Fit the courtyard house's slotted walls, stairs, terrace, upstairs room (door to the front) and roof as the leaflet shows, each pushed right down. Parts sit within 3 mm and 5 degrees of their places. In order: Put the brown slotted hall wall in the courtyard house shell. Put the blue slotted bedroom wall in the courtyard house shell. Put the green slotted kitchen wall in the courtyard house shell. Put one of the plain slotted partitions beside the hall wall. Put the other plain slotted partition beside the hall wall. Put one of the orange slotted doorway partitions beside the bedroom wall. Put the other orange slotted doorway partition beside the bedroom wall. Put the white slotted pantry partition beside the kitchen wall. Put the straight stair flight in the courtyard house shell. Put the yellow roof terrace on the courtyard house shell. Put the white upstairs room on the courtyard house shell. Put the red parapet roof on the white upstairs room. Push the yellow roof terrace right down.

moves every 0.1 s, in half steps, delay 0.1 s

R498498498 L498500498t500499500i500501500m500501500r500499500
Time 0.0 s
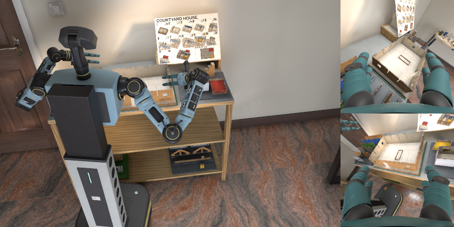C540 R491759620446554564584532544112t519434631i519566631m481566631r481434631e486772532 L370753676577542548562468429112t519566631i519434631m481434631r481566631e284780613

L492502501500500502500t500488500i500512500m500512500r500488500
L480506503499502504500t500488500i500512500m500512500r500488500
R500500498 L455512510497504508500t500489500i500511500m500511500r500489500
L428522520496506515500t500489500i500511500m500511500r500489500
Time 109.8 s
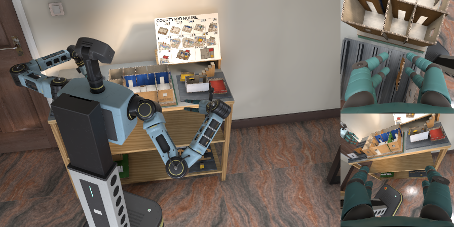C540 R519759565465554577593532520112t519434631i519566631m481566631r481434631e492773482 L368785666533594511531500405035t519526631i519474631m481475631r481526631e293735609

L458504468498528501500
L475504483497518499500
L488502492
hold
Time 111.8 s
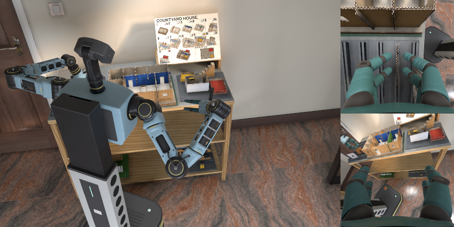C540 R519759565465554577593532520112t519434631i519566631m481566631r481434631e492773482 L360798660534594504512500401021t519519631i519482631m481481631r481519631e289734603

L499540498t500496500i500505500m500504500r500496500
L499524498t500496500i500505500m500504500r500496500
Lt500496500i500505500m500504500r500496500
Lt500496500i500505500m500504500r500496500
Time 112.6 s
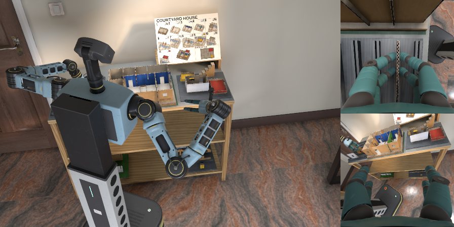C540 R519759565465554577593532520112t519434631i519566631m481566631r481434631e492773482 L360804660534594504512500401001t519509631i519492632m481491631r481510631e290735604

Lt500499500i500503499m500501500r500499500
Lt500489495i500518491m500515493r500485493
L500490500t500479489i500532480m500529482r500471481
L499478498t500474483i500538469m500535473r500463471
L499466498i500537470m500534475r500464472
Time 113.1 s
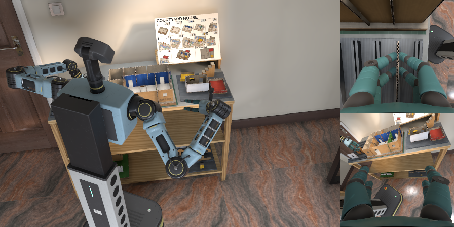C540 R519759565465554577593532520112t519434631i519566631m481566631r481434631e492773482 L360804660534594504512500401000t519508630i519494631m481493630r481507630e290734604

L499454498t500476484i500537470m500533475r500465473
L500432500t500476485
L500410500
L499386498
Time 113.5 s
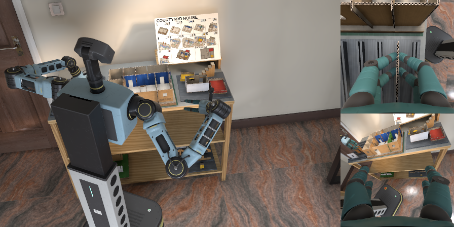C540 R519759565465554577593532520112t519434631i519566631m481566631r481434631e492773482 L360797660534594505512501401000t519507630i519494631m481494629r481507630e289734603

L504374500500498500500
L524376505500494500500
L549392513500490500500
L585426524500484500500
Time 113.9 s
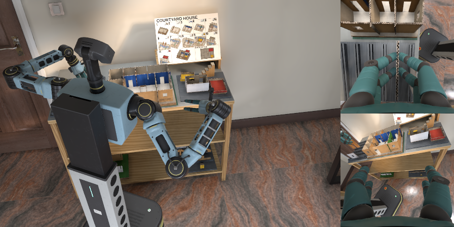C540 R519759565465554577593532520112t519434631i519566631m481566631r481434631e492773482 L362776660534594506514501401000t519507630i519494631m481494629r481507630e290733605

Re500500500 L610462533500478500500e557512601
L628488538500472500500
L635498539502470499500
L638502540502470499500
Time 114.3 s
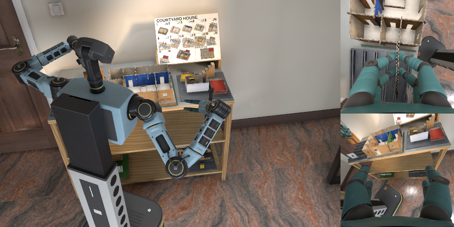C540 R519759565465554577593532520112t519434631i519566631m481566631r481434631e492773482 L376770665533594508523500403000t519507630i519494631m481494629r481507630e297735617

L639502539504470498500
L639504539504470498500
L639504539504470498500
L639504538504470498500
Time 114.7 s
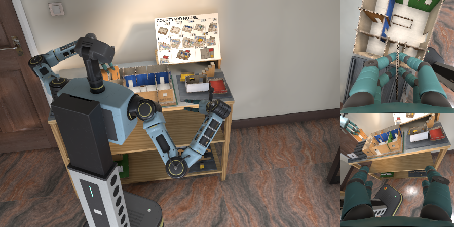C540 R519759565465554577593532520112t519434631i519566631m481566631r481434631e492773482 L398770672530594514539501408000t519507630i519494631m481494629r481507630e314736633

L639504538504470498500
L639504538504470500500e636490546
L639504539504472500500e643486532
L638504540504472500500e649484520
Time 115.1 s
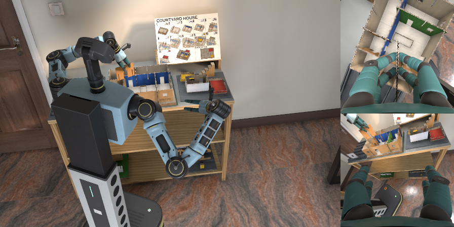C540 R519759565465554577593532520112t519434631i519566631m481566631r481434631e491772482 L420771679527594519554501416000t519507630i519494631m481494629r481507630e335736643

L637506538504472498500
L632504538504472498500
L622504534504472498500
L597502527504478498500
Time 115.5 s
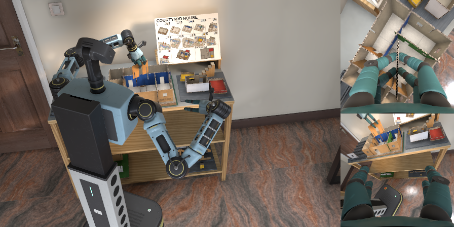C540 R520759565465554577593532520112t519434631i519566631m481566631r481434631e492773482 L442772685523595523566502425000t519507630i519494631m481494629r481507630e359733646

L570500520505484498500
L538500512
hold
L503500503502498499500
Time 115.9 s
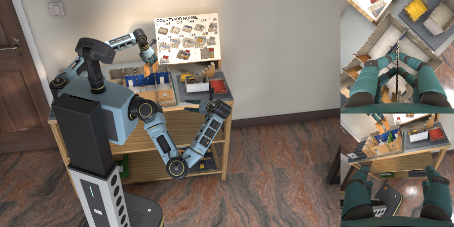C540 R520759565465554577593532520112t519434631i519566631m481566631r481434631e492773482 L456772689521594526573502432000t519507630i519494631m481494629r481507630e376732642

hold
hold
hold
Li500538469
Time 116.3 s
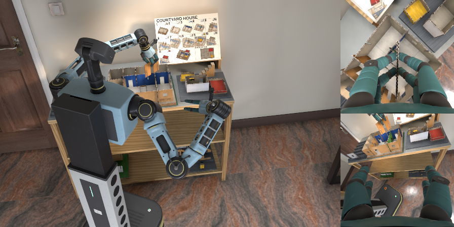C540 R520759565465554577593532520112t519434631i519566631m481566631r481434631e492773482 L457773690521594527574503433000t519507630i519494631m481494629r481507630e377732642

B501497503
B502491509
B504483516
B506477522
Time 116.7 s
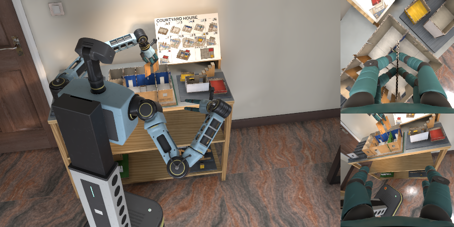C540 R520758566464554576592532521112t519434631i519566631m481566631r481434631e494773482 L456772690521594527575503433000t519507630i519494631m481494629r481507630e377732641

B508471528
B509465534
B511459539
B513454544
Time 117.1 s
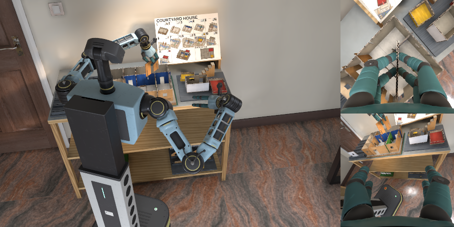C540 R531759575458554573590532529112t519434631i519566631m481566631r481434631e511773489 L456773692518594529580503440000t519507630i519494631m481494629r481507630e382732637

B514450548
B515447552
B517443555
B518441558
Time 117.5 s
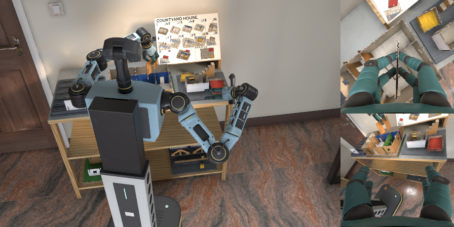C540 R548759593446554565584532543112t519434631i519566631m481566631r481434631e547773508 L456772697513594531589503454000t519507630i519494631m481494629r481507630e392732630

B518439560
B518438560
B519437561
B519437561
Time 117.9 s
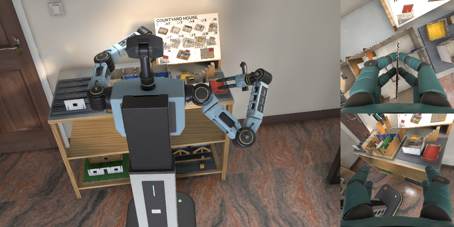C540 R562759614437554556576532556112t519434631i519566631m481566631r481434631e571773526 L454773702508594533595503468000t519507630i519494631m481494629r481507630e401732626

B518439560
B517441558
B517443555
B516446552
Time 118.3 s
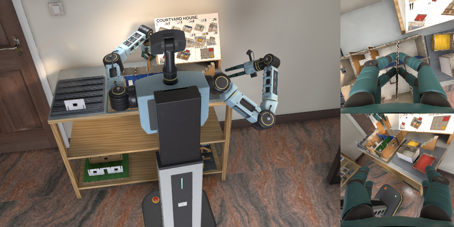C540 R574759640428554543565532569112t519434631i519566631m481566631r481434631e598773555 L452773707502594534599503486000t519507630i519494631m481494629r481507630e412732622

B514450549
B513454545
B511459539
B509464534
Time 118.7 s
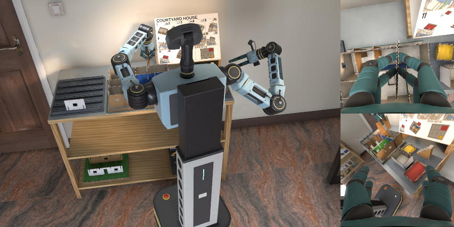C540 R580759663422554532554532578112t519434631i519566631m481566631r481434631e616773583 L449773711497594534600503501000t519507630i519494631m481494629r481507630e423732621

B508470529
B507477523
B504483516
B502490510
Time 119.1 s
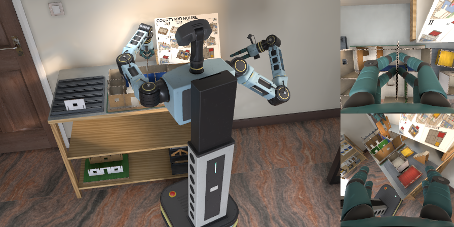C540 R581759678419554524546532583112t519434631i519566631m481566631r481434631e626773602 L447773713494594533599503511000t519507630i519494631m481494629r481507630e429732621

hold
hold
hold
hold
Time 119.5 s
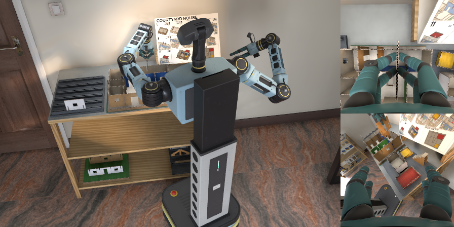C540 R581759679419554523545532583112t519434631i519566631m481566631r481434631e626773603 L446772713493594533599503512000t519507630i519494631m481494629r481507630e430732621

Lt500477486i500538468r500466474
hold
hold
hold
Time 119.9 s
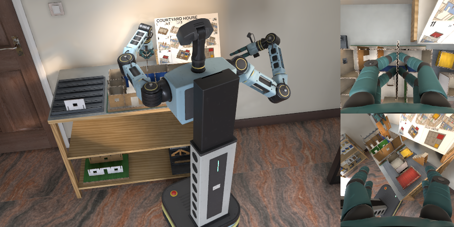C540 R581759679419554523545532583112t519434631i519566631m481566631r481434631e626773603 L446773713493594533599503512000t519507630i519494631m481494629r481507630e430732621

L495510496
L494522495501498498500
L491530496
L491532496499496497500
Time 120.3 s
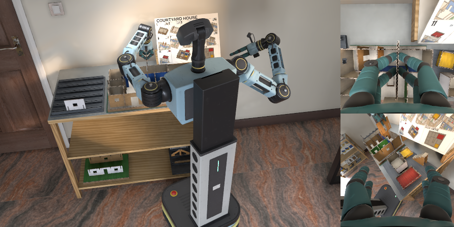C540 R581759679419554523545532583112t519434631i519566631m481566631r481434631e626773603 L446774713493594534599503512000t519507630i519494631m481494629r481507630e430732621

L494522495499498497500
L495512496
hold
hold
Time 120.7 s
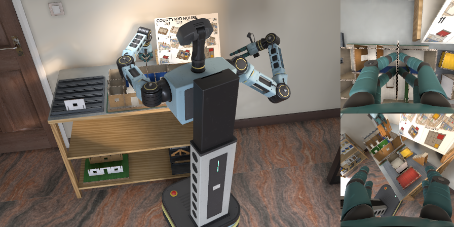C540 R581759679419554523545532583112t519434631i519566631m481566631r481434631e626773603 L445778712494594533599501513000t519507630i519494631m481494629r481507630e429734620

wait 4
L498498495
hold
hold
hold
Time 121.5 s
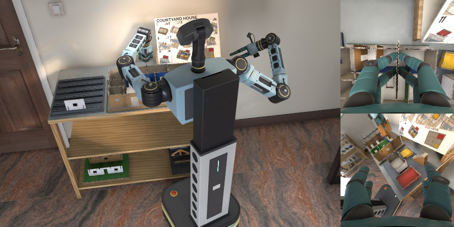C540 R581759679419554523545532583112t519434631i519566631m481566631r481434631e626773603 L444778712494594533599501513000t519507630i519494631m481494629r481507630e428735620

hold
L500500500
L500502500i500538467m500533476
L500504500
L499506497
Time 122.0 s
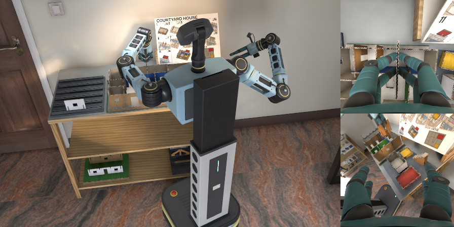C540 R581759679419554523545532583112t519434631i519566631m481566631r481434631e626773603 L444779713494594533599501513000t519507630i519494631m481494629r481507630e429735620

L499510497
L500512496
L500512496
L499512497
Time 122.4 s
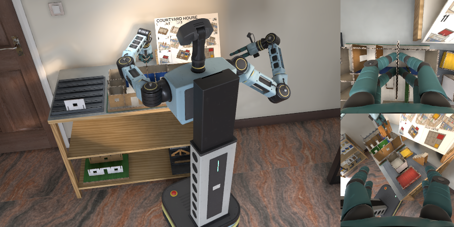C540 R581759679419554523545532583112t519434631i519566631m481566631r481434631e626773603 L445780713494594533599501513000t519507630i519494631m481494629r481507630e429735620

L499514497
L499514497
L499514497
L499514497
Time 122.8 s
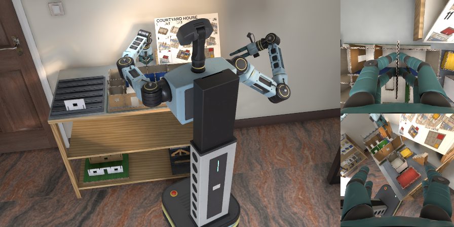C540 R581759679419554523545532583112t519434631i519566631m481566631r481434631e626773603 L445783713494594533599501513000t519507630i519494631m481494629r481507630e429736620

L499514497
L499514497
L499514497
L499514497
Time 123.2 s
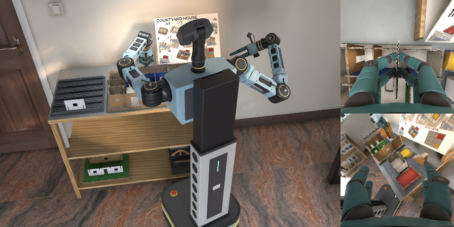C540 R581759679419554523545532583112t519434631i519566631m481566631r481434631e626773603 L445785713494594533599501513000t519507630i519494631m481494629r481507630e429737620

L499514497
L499514497
L500514496
L500514496
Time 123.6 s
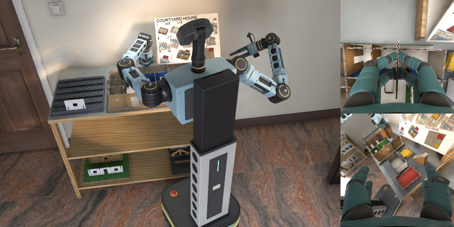C540 R581759679419554523545532583112t519434631i519566631m481566631r481434631e626773603 L445788713494594533599501513000t519507630i519494631m481494629r481507630e429739620

L499514497
L497514496
L499512497
L499512497
